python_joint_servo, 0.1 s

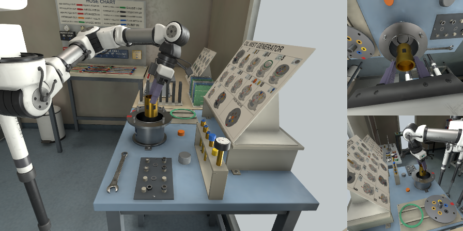R joints -68 110 77 110 53 109 134, 599 72 1015, -34 2 -94, -4 -100 -1, 47. Torso joints 574. Camera 485 -579 1237, 26 88 -40, 96 -26 5
arm.servo_j([-1.182, 1.915, 1.352, 1.916, 0.930, 1.904, 2.345])
arm.gripper.move(0.047)
torso.move(0.574)

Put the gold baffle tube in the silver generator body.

arm.servo_j([-1.185, 1.858, 1.408, 1.963, 0.998, 1.858, 2.337])
arm.gripper.move(0.044)
